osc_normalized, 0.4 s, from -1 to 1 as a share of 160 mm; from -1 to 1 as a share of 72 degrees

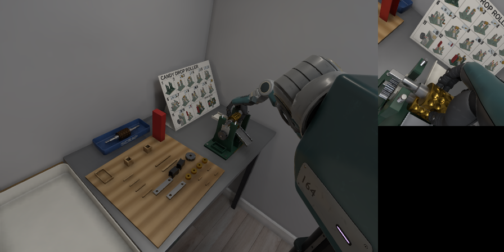R -44 -623 159, 1 0 -100, 64 -76 1, 37, tips 14 20 124, 24 72 125, 7 72 126, -10 43 56, -22 42 51. Base. Camera 351 146 703, -18 -78 -60, -98 14 11

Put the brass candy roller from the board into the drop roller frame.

[0.009, 0.002, 0.002, 0.000, 0.000, 0.000, 0.54, 0.000, 0.000, 0.000, 0.000, 0.000, 0.000, 0.000, 0.000, 0.000, 0.000, 0.000, 0.000, 0.000, 0.000, 0.000, 0.000, 0.000, 0.000]
